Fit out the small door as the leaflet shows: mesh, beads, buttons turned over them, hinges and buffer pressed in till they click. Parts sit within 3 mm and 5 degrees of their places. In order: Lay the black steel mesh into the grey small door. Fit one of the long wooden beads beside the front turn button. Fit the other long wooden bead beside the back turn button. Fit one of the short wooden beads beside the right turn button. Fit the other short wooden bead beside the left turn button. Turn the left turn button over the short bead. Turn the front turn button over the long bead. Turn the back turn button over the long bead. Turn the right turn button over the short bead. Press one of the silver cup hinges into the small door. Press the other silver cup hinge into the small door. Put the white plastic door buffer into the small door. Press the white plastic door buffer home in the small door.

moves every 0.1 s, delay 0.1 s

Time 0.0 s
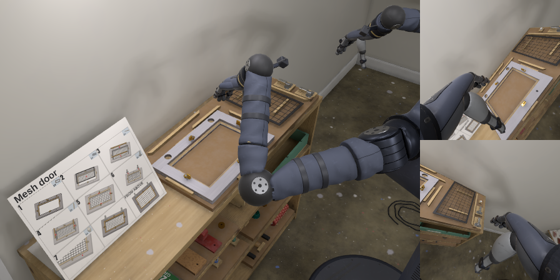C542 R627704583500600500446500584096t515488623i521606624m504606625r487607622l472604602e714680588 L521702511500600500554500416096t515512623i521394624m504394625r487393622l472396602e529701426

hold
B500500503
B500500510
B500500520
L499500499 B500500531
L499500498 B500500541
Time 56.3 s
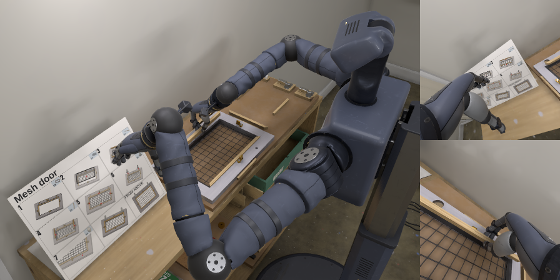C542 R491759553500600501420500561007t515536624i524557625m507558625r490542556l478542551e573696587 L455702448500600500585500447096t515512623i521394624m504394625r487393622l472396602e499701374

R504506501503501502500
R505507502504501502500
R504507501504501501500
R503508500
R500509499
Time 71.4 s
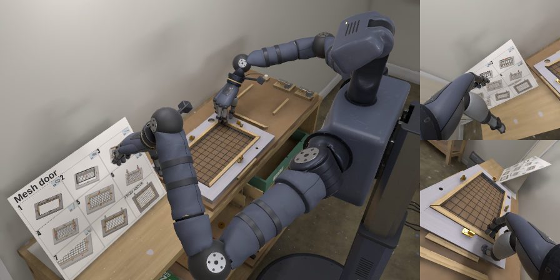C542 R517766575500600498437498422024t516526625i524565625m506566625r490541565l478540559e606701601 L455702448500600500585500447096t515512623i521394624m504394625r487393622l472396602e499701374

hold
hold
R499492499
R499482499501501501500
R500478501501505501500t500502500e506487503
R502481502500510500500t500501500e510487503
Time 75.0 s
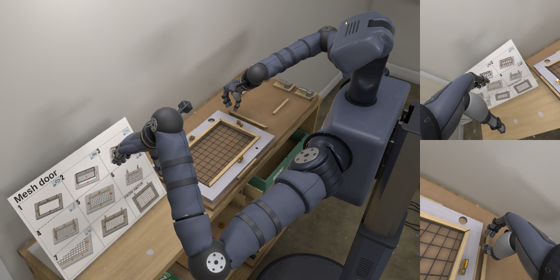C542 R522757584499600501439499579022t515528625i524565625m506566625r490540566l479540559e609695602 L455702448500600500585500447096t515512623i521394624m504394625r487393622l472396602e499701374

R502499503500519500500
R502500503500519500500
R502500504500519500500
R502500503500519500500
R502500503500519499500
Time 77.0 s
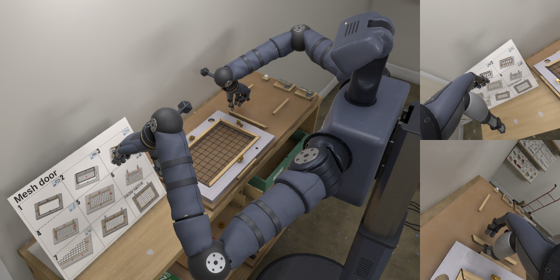C542 R525762590500600500561500580022t515528625i524565625m506566625r490540566l479540559e582689593 L455702448500600500585500447096t515512623i521394624m504394625r487393622l472396602e499701374

hold
hold
hold
R500507500
R500513500
R500515500
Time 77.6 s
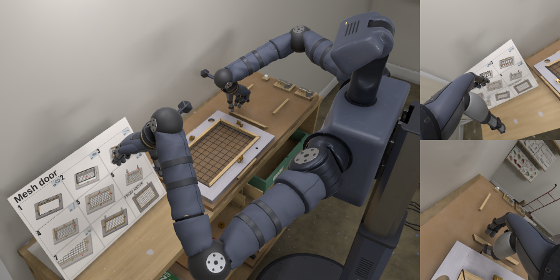C542 R525764590501600500560500580022t515528625i524565625m506566625r490540566l479540559e581690593 L455702448500600500585500447096t515512623i521394624m504394625r487393622l472396602e499701374

R500513500
R500512500
R500509500500500501500
R500505500
hold
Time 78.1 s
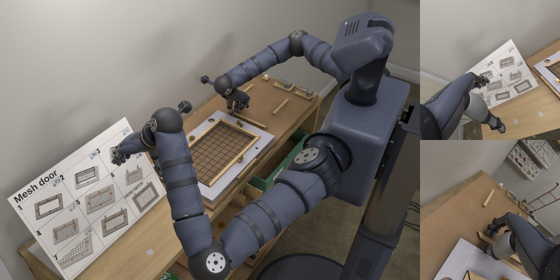C542 R525770590500600500560500580022t515529625i524565625m506566625r490540566l479540559e580694592 L455702448500600500585500447096t515512623i521394624m504394625r487393622l472396602e499701374

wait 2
Rt500506500i500496501m500495500
hold
Rt500506500i500495500m500495500
Rt500505500i500493500m500494500
Rt500505500i500493500m500495500
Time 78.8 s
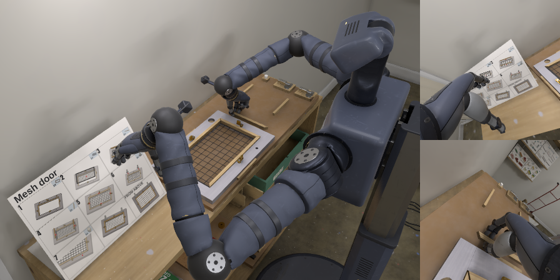C542 R525770590500600500560500580012t515534625i524561626m506561625r490540566l479540559e581694592 L455702448500600500585500447096t515512623i521394624m504394625r487393622l472396602e499701374

Rt500501499i500497499m500499499
Rt501508497i499497498m500497498r500500499l500500499
Rt502515494i498495497m499495497r500500497l500500497
Rt502520493i498492497m499492497
Rt502518494r500500497
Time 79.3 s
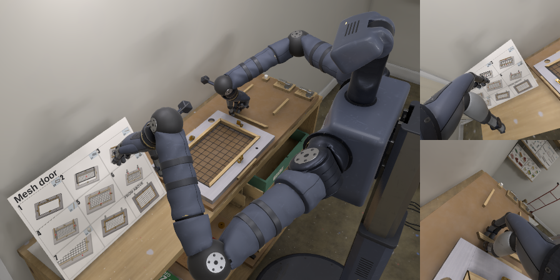C542 R525770590500600500560500580008t515536624i524558626m506559625r490540565l479540558e581694592 L455702448500600500585500447096t515512623i521394624m504394625r487393622l472396602e499701374

Rt502516494m500492496r500500497l501501498
Rr500500497l501501498
Rr500500497l501501498
Rr500500497l500500498
hold
R500495500r500501497l500500498
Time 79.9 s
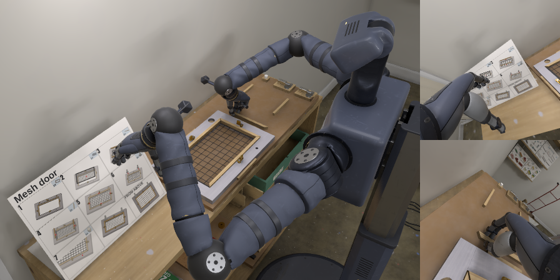C542 R525770590500600500560500580007t515537624i524558626m506559625r490540560l479541554e581694592 L455702448500600500585500447096t515512623i521394624m504394625r487393622l472396602e499701374

R500486500
R500476498500498500500
R499468495500495500500r499501499l500501499e503481503
R497470490500491500500
R495481484500486500500
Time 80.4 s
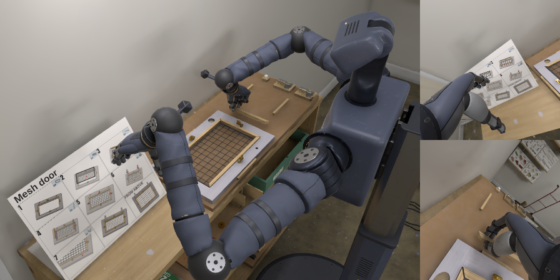C542 R525759589499600500556500583007t515537624i524558626m506559625r490541557l479541552e582687593 L455702448500600500585500447096t515512623i521394624m504394625r487393622l472396602e499701374

R494492480500482499500r500502499
R493498479500481499500
R493500480500481500500
R494500479500481500500
R494500479500481500500e497493498
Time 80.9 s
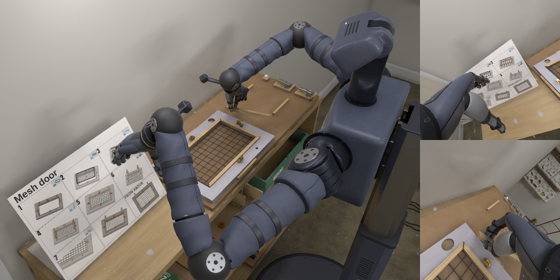C542 R521756580500600500529500596007t515537624i524558626m506559625r490543556l478542551e581685593 L455702448500600500585500447096t515512623i521394624m504394625r487393622l472396602e499701374

R494500479500481500500
R494500480500481500500
R493500480499481500500
R493500480499480500500
R494499479500481500500
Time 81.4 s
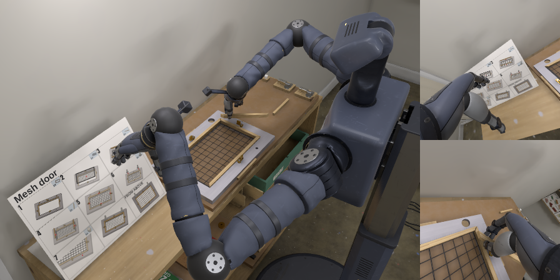C542 R518756568500600500494500600007t515537624i524558626m506559625r490543556l478542551e579683591 L455702448500600500585500447096t515512623i521394624m504394625r487393622l472396602e499701374

R495500479500481500500
R494500479500481501500e497496498
R493500480500481501500e497494498
R493500480500481500500
R494500480500481500500
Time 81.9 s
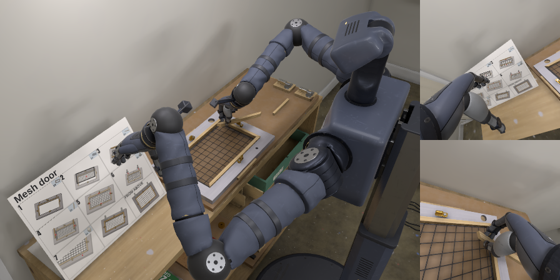C542 R514756556500600500456499590007t515537624i524558626m506559625r490543556l478542551e576681590 L455702448500600500585500447096t515512623i521394624m504394625r487393622l472396602e499700374

R494499480499481500500
R494499480499481500500
R494500480500481500500e496496496
R494500480500481500500
R494500479500481500500
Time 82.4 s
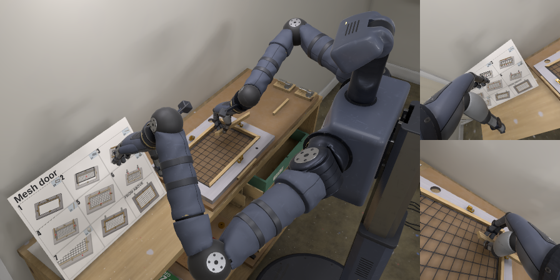C542 R511756546500600500429500571007t515537624i524558626m506559625r490543556l478542551e575680589 L455702448500600500585500447096t515512623i521394624m504394625r487393622l472396602e499701374

R495499484500485501500
R498500492
R500500499499498500500
hold
hold
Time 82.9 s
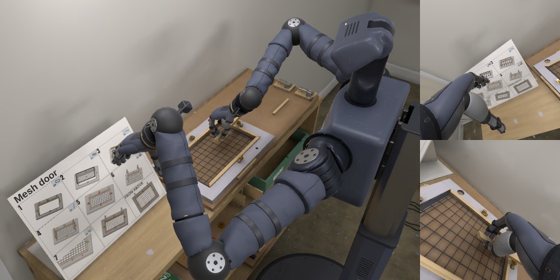C542 R509756540500600500416500554007t515537624i524558626m506559625r490543556l478542551e575680588 L455702448500600500585500447096t515512623i521394624m504394625r487393622l472396602e499701374

R500500500
R498500495500496500500
R496500487500489500500
R494500481500483500500e495496496
R494500479500481500500
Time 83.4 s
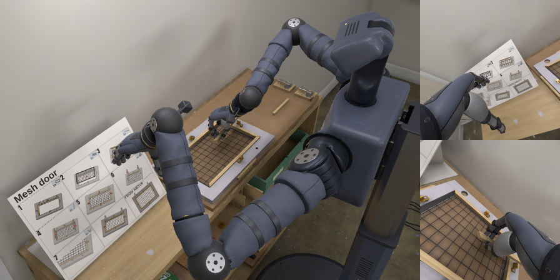C542 R507756536500600500411500545007t515537624i524558626m506559625r490543556l478542551e573679587 L455702448500600500585500447096t515512623i521394624m504394625r487393622l472396602e499701374

R494499479500481500500t501515495i499491497l500500499
R494500480500481500500
R493500480500481500500
R494500480500481500500e495496496
R494499480500481501500e494494494
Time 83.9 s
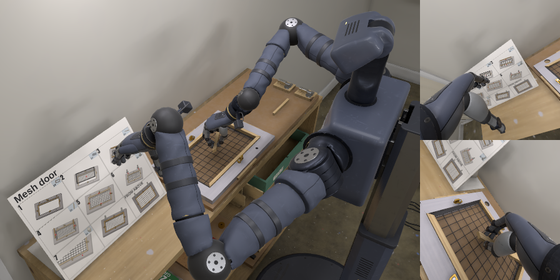C542 R504756526500600500401500514007t515536624i524558625m507558625r490543556l478542551e571679586 L455702448500600500585500447096t515512623i521394624m504394625r487393622l472396602e499701374

R494499479499480501500
R494500479499481500500
R493500480500481500500
R493500480500481500500
R494499480500481500500
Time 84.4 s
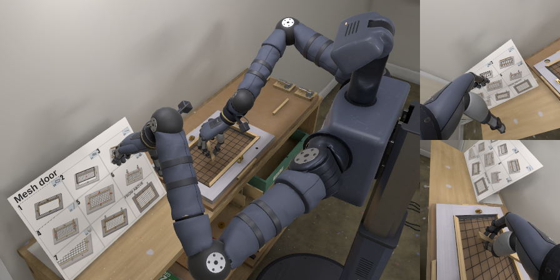C542 R501756515500600500402500478007t515536624i524558625m507558625r490543556l478542551e567677582 L455702448500600500585500447096t515512623i521394624m504394625r487393622l472396602e499701374

R494499480500481500500
R494500479499481500500e488490485
R493500479499481500500e488491485
R493499480500481501500e489502488
R494500480500481501500e491513493
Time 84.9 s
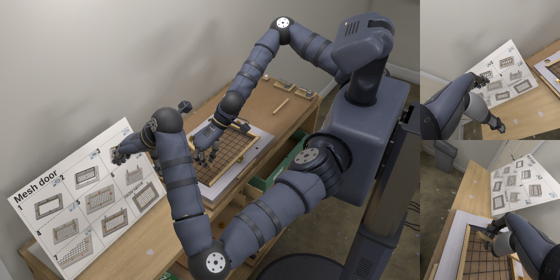C542 R496756503500600500418500442007t515536624i524558625m507558625r490543556l478542551e560673574 L455702448500600500585500447096t515512623i521394624m504394625r487393622l472396602e499701374

R494502480500481500500e490518492
R495504483500483500500e490517491
R497508487500488500500
R498508493500493500500
hold
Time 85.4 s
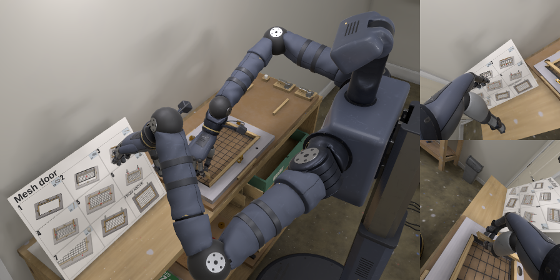C542 R494758494500600500437500422007t515536624i524558625m507558625r490543556l478542551e556680570 L455702448500600500585500447096t515512623i521394624m504394625r487393622l472396602e499701374

R500501500
Rt502516495
hold
hold
R500501499499502498500
